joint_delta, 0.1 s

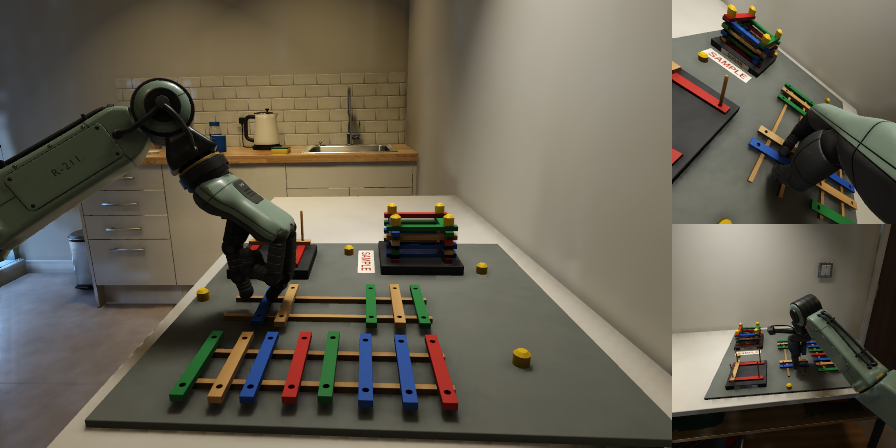R joints -28 2 117 -18 -93 31, 507 180 43, -10 1 -100, 98 -15 -10, 7, tips 19 38 148, 21 75 150, 8 53 90, -14 48 80. Torso joints 690. Base. Camera 605 -366 284, 2 96 -26, 100 -3 -2

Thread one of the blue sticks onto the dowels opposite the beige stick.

R498497502499500502501t500500500m500500500r500500500 B500500500
